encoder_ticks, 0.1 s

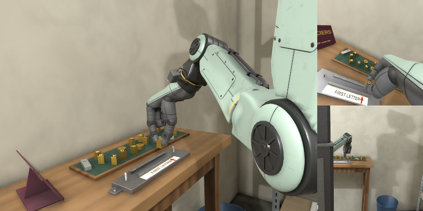R joints 61 1 113 26 -84 -28, 401 -339 68, 8 10 -99, 90 -44 3, 3, tips 20 40 148, 22 71 150, 8 53 77, -14 51 68. Torso joints 694. Base. Camera 153 254 285, 38 -91 -19, -93 -37 -6
2736,2060,3337,2343,1092,1734,3,20,40,148,22,71,150,8,53,77,-14,51,68,694,0,0,2048

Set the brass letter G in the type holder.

2754,2068,3322,2373,1072,1680,0,20,51,145,23,61,147,8,53,77,-14,51,67,694,0,0,2048
